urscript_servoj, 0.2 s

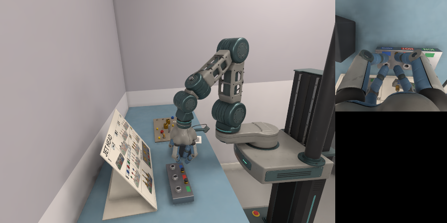R joints 1 -30 -8 140 7 46 -26, 453 88 94, 7 -6 -100, 64 77 -1, 24, tips 0 -21 157, 24 0 159, 0 22 158, -21 0 157. Torso joints 593. Base. Camera 521 764 568, -3 -94 -35, -100 5 -6
servoj([0.0172, -0.5259, -0.1427, 2.4496, 0.1239, 0.8024, -0.4597])
rq_move(217)
set_thumb([0.000, -0.021, 0.157])
set_index([0.024, 0.000, 0.159])
set_middle([0.000, 0.022, 0.158])
set_ring([-0.021, 0.000, 0.157])
set_torso([0.593])
set_base([0.000, 0.000, 0.0000])

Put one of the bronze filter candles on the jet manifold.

servoj([0.1394, -0.5449, -0.2483, 2.4694, 0.1185, 0.8906, -0.5962])
rq_move(218)
set_index([0.022, 0.000, 0.158])
set_ring([-0.022, 0.000, 0.157])
set_base([0.000, 0.000, 0.0002])
